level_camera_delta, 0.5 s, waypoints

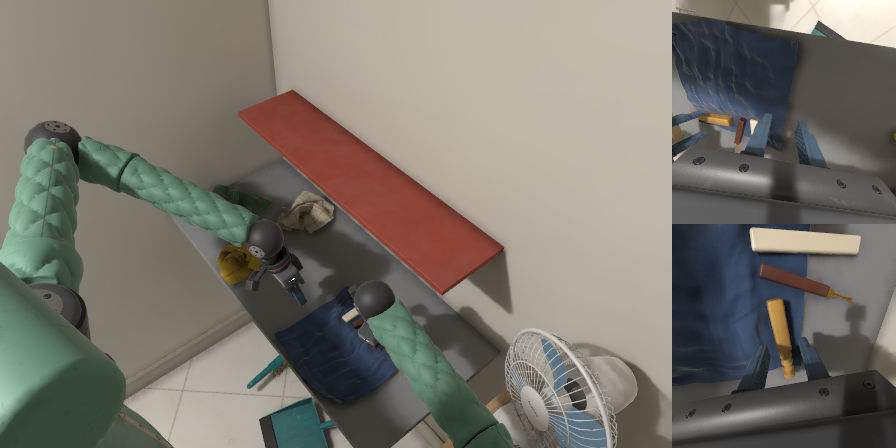R 121 1111 676, 19 97 16, 60 -24 77, 41. L -97 1074 775, 32 94 -8, -53 25 81, 34. Base. Camera 1164, 0 72 69, 100 0 0

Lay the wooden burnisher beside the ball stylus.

R502502504499502500500 L501499501501500500500 B500500500
